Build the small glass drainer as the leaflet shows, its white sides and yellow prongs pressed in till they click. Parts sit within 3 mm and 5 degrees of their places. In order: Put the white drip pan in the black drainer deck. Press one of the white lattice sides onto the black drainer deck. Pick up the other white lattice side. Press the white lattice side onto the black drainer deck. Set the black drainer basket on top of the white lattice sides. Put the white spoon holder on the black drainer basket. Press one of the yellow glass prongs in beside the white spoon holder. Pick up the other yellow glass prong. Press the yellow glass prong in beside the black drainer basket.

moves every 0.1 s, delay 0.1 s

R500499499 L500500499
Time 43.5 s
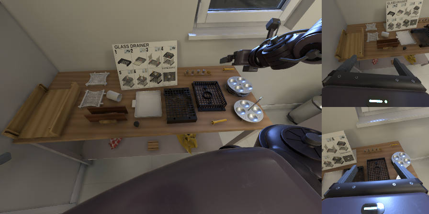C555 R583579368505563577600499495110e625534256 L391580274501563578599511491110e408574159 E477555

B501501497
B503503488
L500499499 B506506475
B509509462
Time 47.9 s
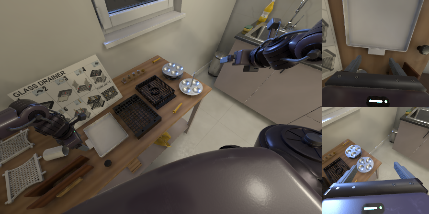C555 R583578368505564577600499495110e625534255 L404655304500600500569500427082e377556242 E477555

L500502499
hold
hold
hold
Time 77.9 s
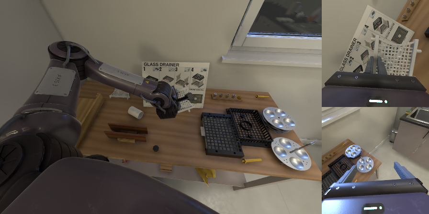C551 R655579260561564547561499421110e597535154 L527613373528536589532584456011e441548338 E527550

L541496494515506509500
L541496494515506509500
L541495494515506509500
L540495494515505508500
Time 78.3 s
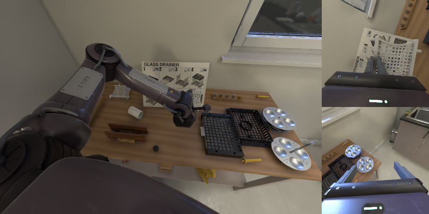C551 R655580260561564547561499421110e597535154 L546612370532519593516595475011e462551338 E527550

L541496494515504508500
L541496493515503509500
L542497493512502507500
L544498493508502504500
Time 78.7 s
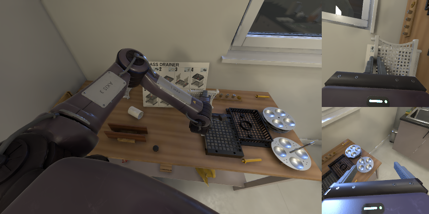C551 R655579260561564547561499421110e597535154 L565611368535502594503600496011e483554332 E527550

L545501493504501502500
L546504493
L544509493
L538513494
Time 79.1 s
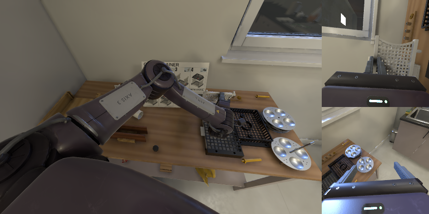C551 R655579260561564547561499421110e597535154 L586613365535499594501600500011e501558321 E527550

L524515496e520514480
L510515498e507513491
L501510500
hold
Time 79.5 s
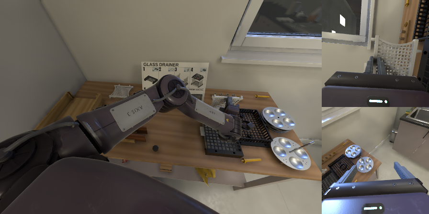C551 R654580260561564547561499421110e597535154 L593619364536500593501600500011e506563316 E527550

hold
hold
hold
hold
